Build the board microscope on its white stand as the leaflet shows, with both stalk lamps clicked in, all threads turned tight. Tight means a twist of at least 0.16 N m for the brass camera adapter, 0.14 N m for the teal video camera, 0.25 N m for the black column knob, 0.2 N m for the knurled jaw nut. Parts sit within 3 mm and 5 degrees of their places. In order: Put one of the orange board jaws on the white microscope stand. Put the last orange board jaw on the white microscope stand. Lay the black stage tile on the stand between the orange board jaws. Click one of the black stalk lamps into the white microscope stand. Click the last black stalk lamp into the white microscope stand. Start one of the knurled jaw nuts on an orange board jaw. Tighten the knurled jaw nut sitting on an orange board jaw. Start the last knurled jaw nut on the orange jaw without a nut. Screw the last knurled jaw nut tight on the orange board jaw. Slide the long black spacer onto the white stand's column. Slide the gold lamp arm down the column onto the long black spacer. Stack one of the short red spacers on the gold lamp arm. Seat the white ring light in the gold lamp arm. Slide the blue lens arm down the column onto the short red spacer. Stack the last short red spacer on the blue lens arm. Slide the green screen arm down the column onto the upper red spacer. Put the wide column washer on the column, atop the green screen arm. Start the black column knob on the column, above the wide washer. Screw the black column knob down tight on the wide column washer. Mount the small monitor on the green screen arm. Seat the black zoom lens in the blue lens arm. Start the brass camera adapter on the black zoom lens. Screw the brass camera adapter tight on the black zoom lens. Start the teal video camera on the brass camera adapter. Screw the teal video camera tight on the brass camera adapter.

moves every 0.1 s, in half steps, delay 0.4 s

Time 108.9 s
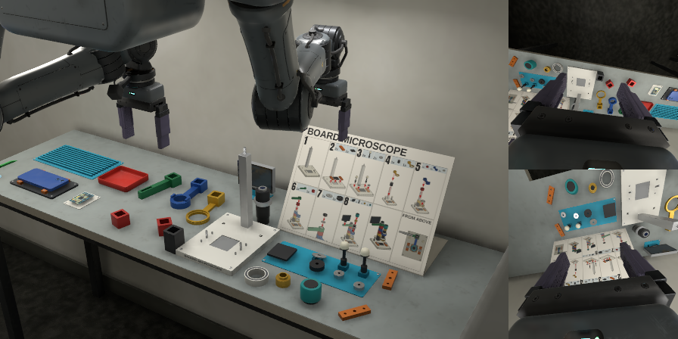C526 R534643591500600500417500556094e508591504 L435636570500600500417500556094e372595507

B534533502
B528528502
B521521502
B514513501
B506506500
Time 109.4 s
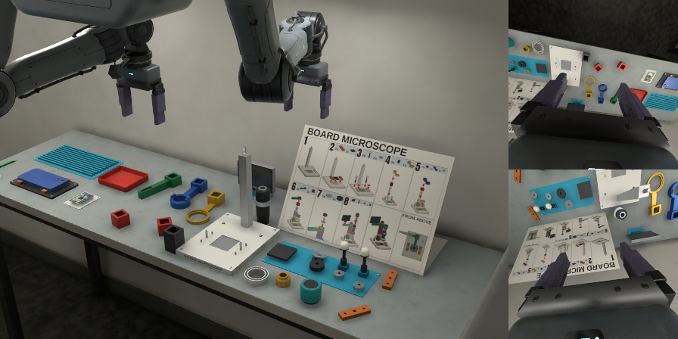C526 R528643621500600500417500556094e503591531 L429636600500600500417500556094e367595533

hold
hold
hold
hold
hold
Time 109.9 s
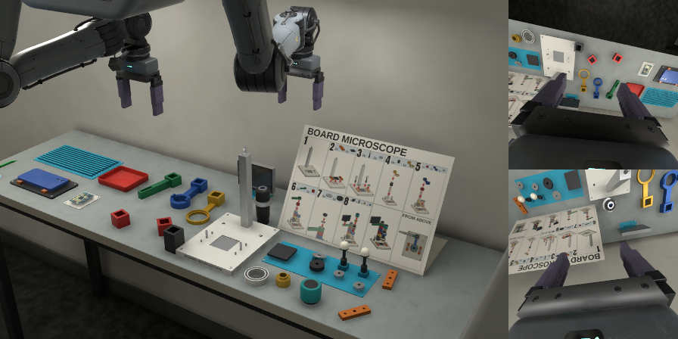C526 R526643633500600500417500555094e500591546 L427636611500600500417500555094e364595547

hold
L502500502500502500500
L507498507504506497500
L518496516508512497500
L527492522512522496500
L539490531517530494500e491508538
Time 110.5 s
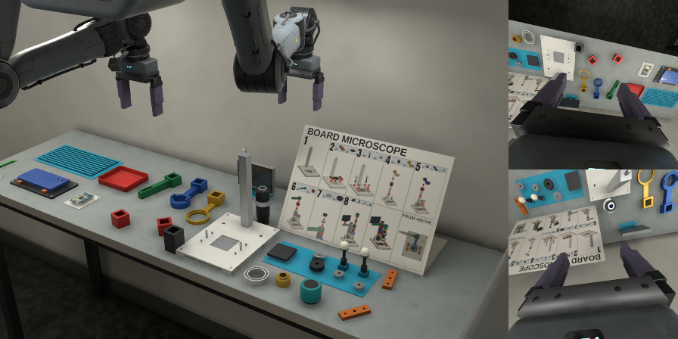C526 R526643633500600500417500555094e500591546 L427636611500600500417500555094e364595547

L547486536521536491500e487508548
L556482541523544491500e488510558
L562480542527552492500
L568476541531558494500
L574472538536566495500e486500585
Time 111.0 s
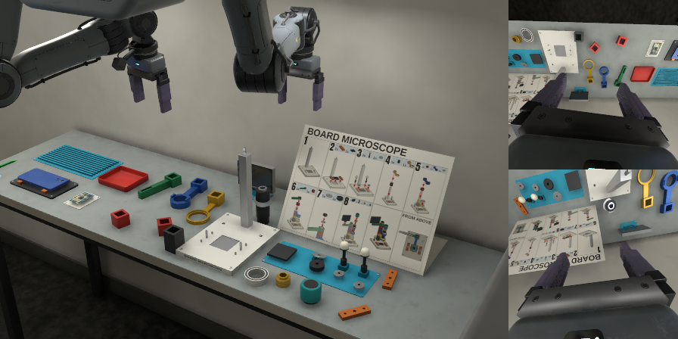C526 R526643633500600500417500555094e500591546 L436634618507599513432495573094e363597556

L576472536538572497500e481494596
L573474530540576498500
L570478522541580502500
L562482513544584508500
L553486507544584510500e483460607
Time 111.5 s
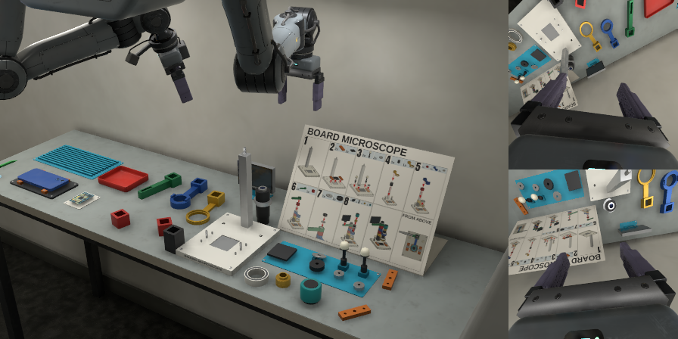C526 R526643633500600500417500555094e500591546 L455627629526591533483470594094e359598579

L542490500542586514500e487456595
L537498489543588518500e494454588
L526502486543586520500e496450585
L516504482542584522500e501448581
L505506479540584525500e504444574
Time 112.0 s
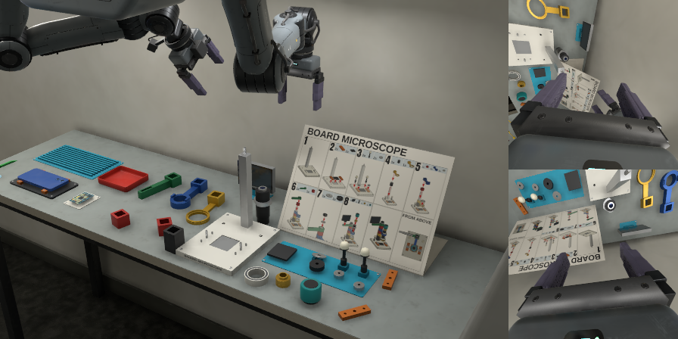C526 R526643633500600500417500555094e500591546 L470623632547579539547440565094e356591602

L497510478540584525500e506442568
L485516480540582525500e505442562
L472520486538580527500e504440556
L459522496534576529500e503436550
L448524505532572530500e500434544
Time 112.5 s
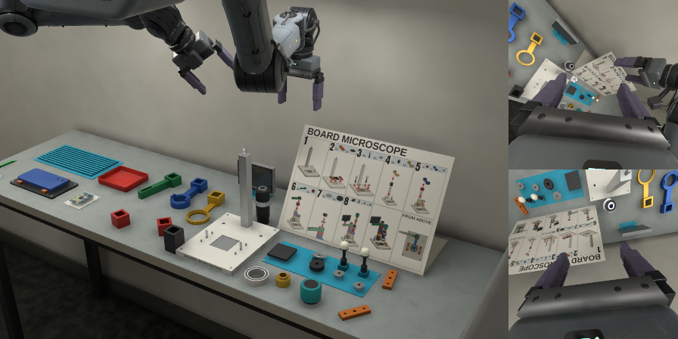C526 R526643633500600500417500555094e500590546 L475624627558578525581448472094e357574629

L437526511530570530500e495436539
L428524516527566531500e493438533
L422520523523562531500e492438527
L419516526518558530500e489438522
L415514528514554530500e486442518
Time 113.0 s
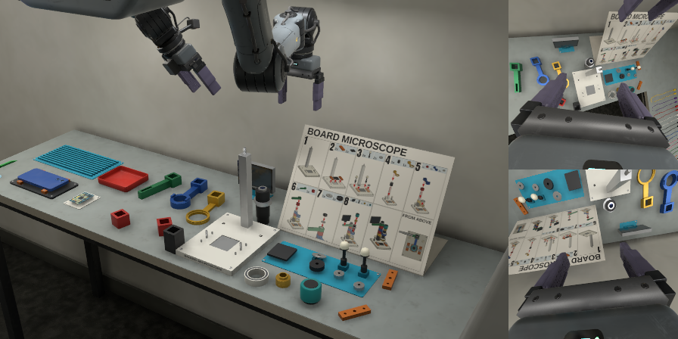C526 R526643633500600500417500555094e500590546 L465629626550585513550484415094e357560641

L415510528512550529500e486448512
L419504526508544525500e485450508
L420502523505540523500e484456504
L422500523503536524500e486464502
L428496518501532520500e486462500
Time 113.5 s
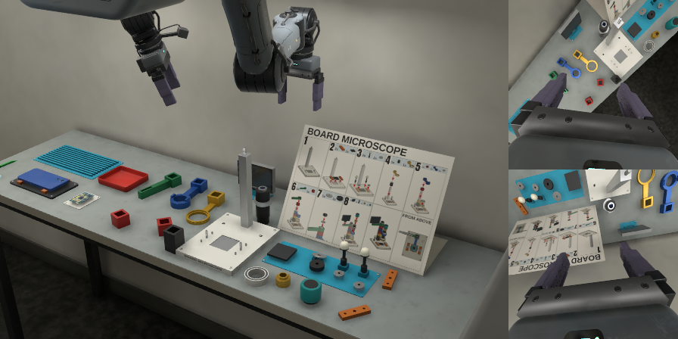C526 R526643633500600500417500555094e500591546 L440635634528596507491510401094e353540648

L435494515500526516500e483468496
L445496512498522514500e486474498
L451496509498520514500e494480499
L459494508498518512500e494484499
L466494505497514508500e494486497
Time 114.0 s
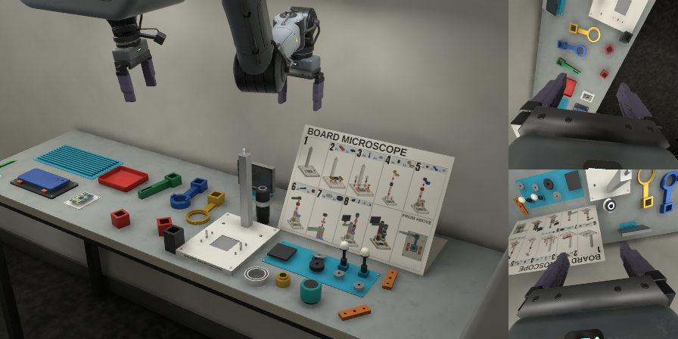C526 R526643633500600500417500555094e500591546 L420634639512599504459508409094e348531648

L474496504499508506500e492490497
L482498501499506504500e496492499
L492500499
hold
hold
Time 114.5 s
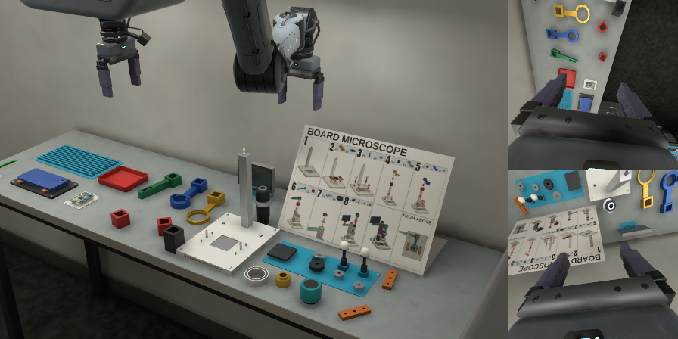C526 R526643633500600500417500555094e500591546 L409633641502600501444501417094e345525647

hold
R502498502
R505494505501498496500
R512486512505498491500
R519478520508496487500
R526468527509494481500
R529458534511492476500
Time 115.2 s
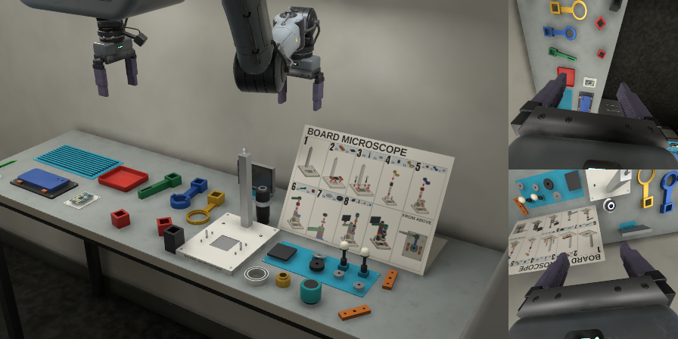C526 R526643633500600500417500555094e501590546 L407633641500600500442500418094e344524647

R532452538514490474500
R528444542518486469500
R524442543520482467500
R520438544519480465500
R514440540519476465500e565478491
